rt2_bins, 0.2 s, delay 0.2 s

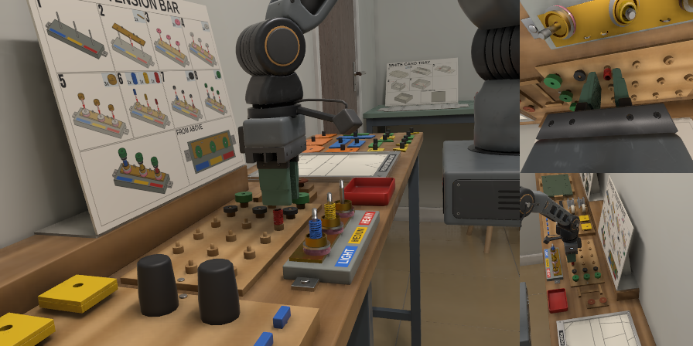R 384 316 51, 0 -1 -100, 2 100 -1, 22. Camera 182 906 202, 36 -91 -19, -93 -35 -8

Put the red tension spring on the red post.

0 128 129 121 128 128 128 195
